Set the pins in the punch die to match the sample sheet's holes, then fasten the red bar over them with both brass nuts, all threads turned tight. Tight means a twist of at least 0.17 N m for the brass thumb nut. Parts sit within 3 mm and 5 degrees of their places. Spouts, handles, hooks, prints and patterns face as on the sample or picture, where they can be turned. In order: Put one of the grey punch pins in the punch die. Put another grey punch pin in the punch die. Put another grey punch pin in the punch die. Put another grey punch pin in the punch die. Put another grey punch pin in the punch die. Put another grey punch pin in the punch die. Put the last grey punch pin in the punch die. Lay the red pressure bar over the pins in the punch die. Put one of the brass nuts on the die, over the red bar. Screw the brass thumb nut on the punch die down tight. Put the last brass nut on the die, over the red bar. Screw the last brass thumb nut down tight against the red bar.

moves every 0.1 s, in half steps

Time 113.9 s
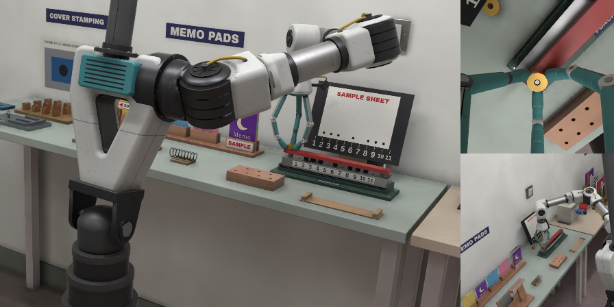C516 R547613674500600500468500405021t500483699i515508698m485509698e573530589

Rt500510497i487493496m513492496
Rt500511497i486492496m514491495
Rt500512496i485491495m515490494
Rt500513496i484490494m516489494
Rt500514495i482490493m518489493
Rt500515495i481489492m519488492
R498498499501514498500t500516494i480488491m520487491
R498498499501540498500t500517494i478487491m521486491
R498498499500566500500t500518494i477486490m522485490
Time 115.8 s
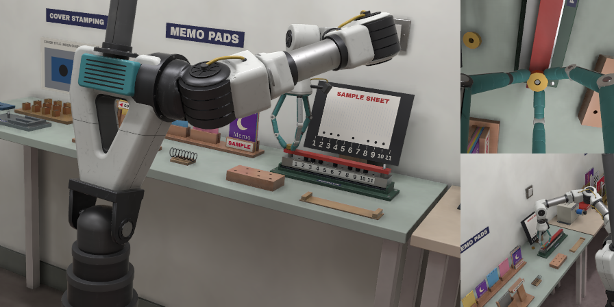C516 R547613674500600500420500440019t500484698i515507698m488511698e573529589

R498498499500622500500i470486487m524477487
R499498497500638500500i469488486m522476487
R499498496500642500500i467490486m521475487
R498496495500636500500i465493486m519476488
R498496495500600500500i463495486m517474488
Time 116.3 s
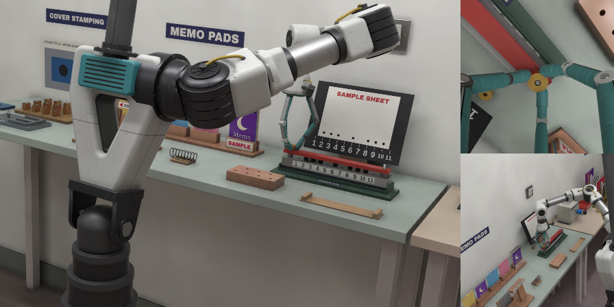C516 R547613674500600500404500528018t500485698i516499697m491514698e572525589

R496496499500556500500i466500488m518469487
Ri466504488m515465487
Rt501520492i465506488m514463486
Rt501520492i465508488m513462486
hold
Rt501520492i465509488
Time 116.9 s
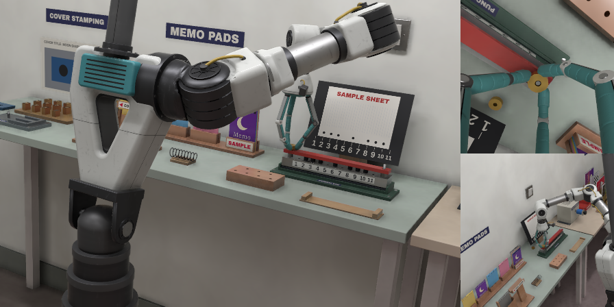C516 R547613673500600500409500542018t500485698i515499697m492515698e571524589

Rt501515495i474502492m515474490
Rt500505499i491501498m504491498
R496494501t500499500i500501500m499500500
Rt500499500i501502500m498500500e497496503
Rt500499500m497500500
R496496499500502500500t500499500i501503500m497500500
Rt500495499i504506500m494502500
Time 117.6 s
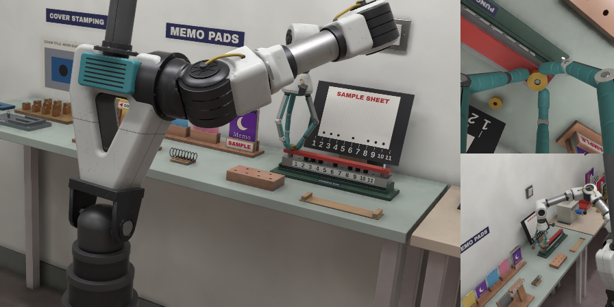C516 R547613674500600500410500543024t500482698i518499697m490516698e571523589

R498498499t500493500i505510501m492499501
Rt500494501i503511502m492498502
Rt500498501m494497501
Rt500500501
Rm498499500
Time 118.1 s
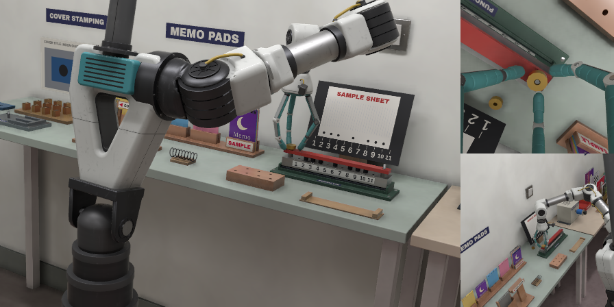C516 R547613674500600500410500543037t500475699i522512699m479514699e571523589

R498494499i500501500m499499500
R498482499
R498468499501496498500
R496458499505484498500
R496454501508468496500t500497500i502502500m497501500
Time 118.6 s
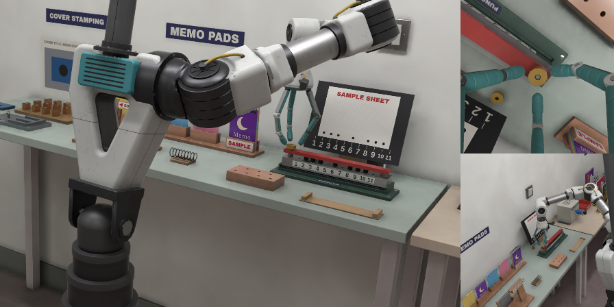C516 R547608674501600502408500539038t500475699i522513699m479513699e571522588

R496454501511458493500t500491500i507504500m492504500
R497454503512452491500t500486500i511507500m488507500
R495454507512452490500t500485500i513508500m487508500
R497458509512452490500i509505500
R496464518512452490500
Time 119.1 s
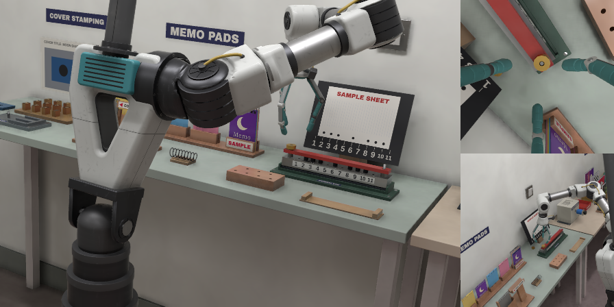C516 R547600676504599511400504507073t500456700i537522699m463522699e571519584

R498472525512452490500
R497486533511452487500
R497500537511452487500
R495512537510452484500
R496518535510452484500e501512509
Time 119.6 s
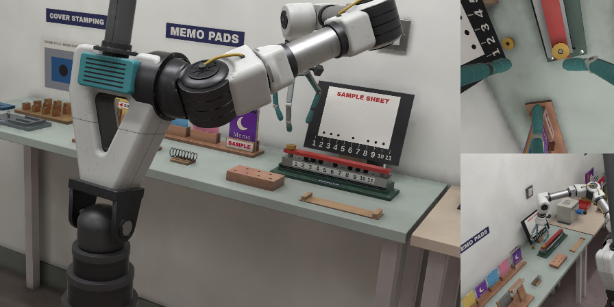C516 R547599683508598520404513474074t500456700i538522699m463522699e571520584

R495524532511452483500
R498526529511452483500
R497528526509454482500
R498530525509454482500
R496534524509454480500
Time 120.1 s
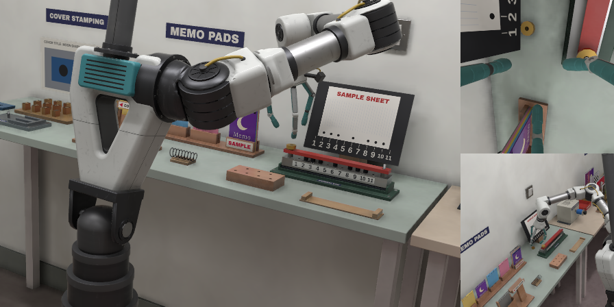C516 R547604690511595530421527445074t500456700i538522699m463522699e572523586

R496534524509454480500
R496536522508454477500
R499534521508454477500
R501536520507456475500e505512504
R504536518507456475500
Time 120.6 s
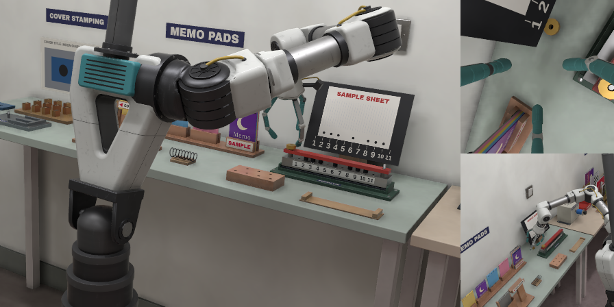C516 R548612695515591539447541425074t500456700i538522699m463522699e573526587

R508536518507456475500
R511536517507456475500
R517534517506458472500
R521532514505462474500
R521528512505472480500
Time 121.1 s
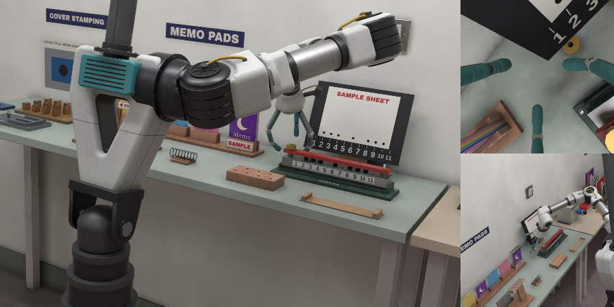C516 R552619699518586547479550416074t500456700i538522699m463522699e574529588

R524524511
R516516508
R509508503
hold
hold
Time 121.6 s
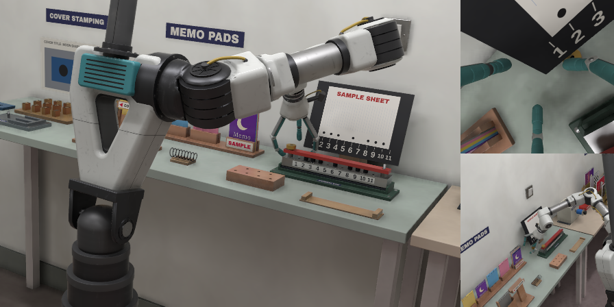C516 R555622700519585549485552416074t500456700i538522699m463522699e575532587

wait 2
R503502503
R509506505
R513514507
R511518504
R506516502
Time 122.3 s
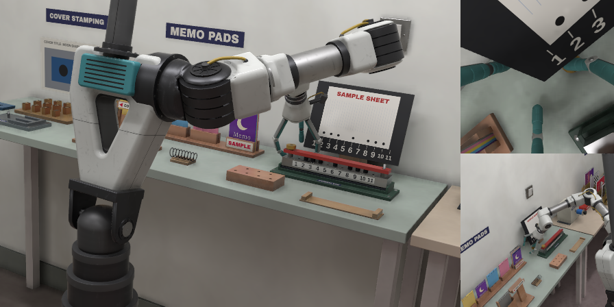C516 R557624701519585549484552416074t500456700i538522699m463522699e575533588

R500514500
hold
R494502498
R487502495
R479500494i500502500e496494505
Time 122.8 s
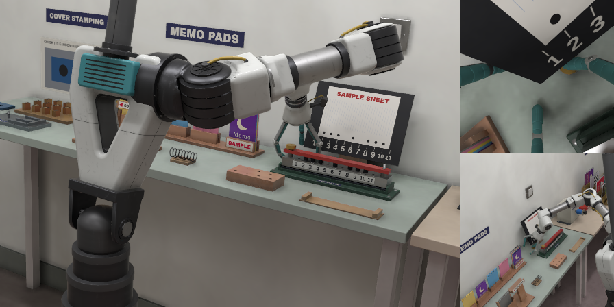C516 R557626701519585549485552416074t500456700i538520699m463522699e575534588

R469500493
R463498491i499504500
R465500490i499503501
R471500492i499504501
R479500494
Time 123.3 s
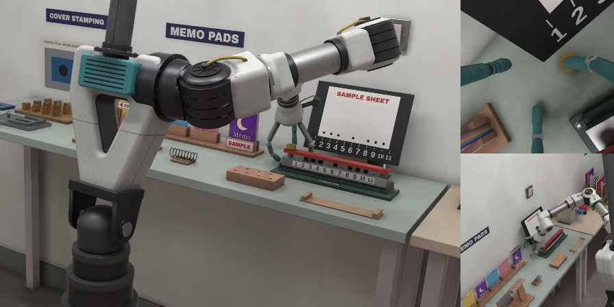C516 R551626700519585549485552416075t500456700i539520700m463522699e574532589

hold
R494500498i497505500
hold
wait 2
Ri498505500
R496494499
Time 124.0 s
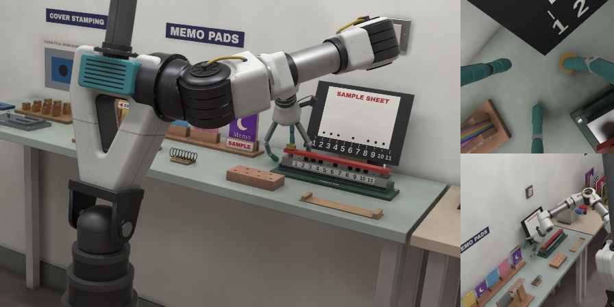C516 R550626700519585549485552416075t500456700i538521699m463522699e573532590

R496482499i498506500
R496474499497494497500
R498468499491482490500i499503501
R498470499486470486500t500506500i497494500m505497500
R496472501483462483500t500511500i492490500m509494500
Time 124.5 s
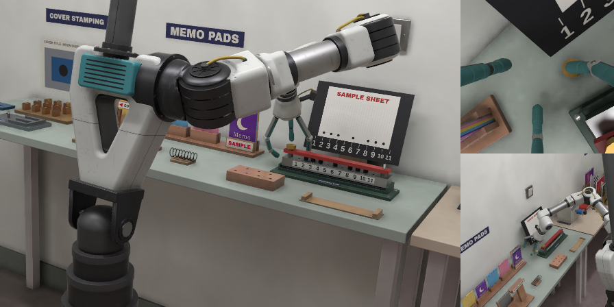C516 R550622699518586547493549413073t500458700i536525700m463521699e573530589

R496474501481458482500t500512500i491490500m510494500
R494472500481458482500t500512500i490493500m510494500
R494472498481458482500t500504499i496497499m504498499
R494472498480458484500t500512497i486492496m515492496e494490506
R494474498482458485500t500502500i498498500m502499500
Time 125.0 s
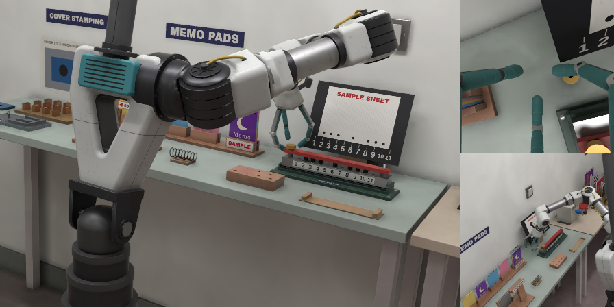C516 R549617699516590540525536410038t500475698i522513698m478513698e572528591

R492476497482458485500t500507499i491495498m508495499
R491476497482456485500t500496502i504502502m495503502
R491476497482456485500
R489476494483456488500t500496501
R487478493483456488500
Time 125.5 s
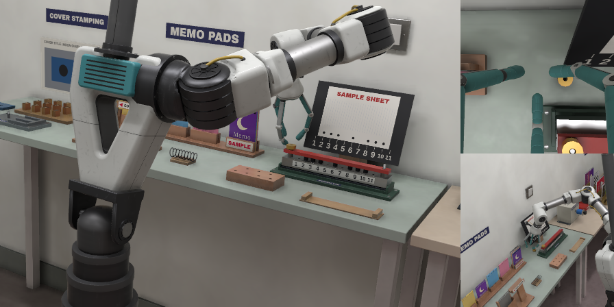C516 R548613698514593533554520419038t500474700i521512699m478513699e570526593

R486480493483456489500i501501500
R484482490483456489500
R483484489483456489500
R481488489484454490500
R481490489484454492500e493502513
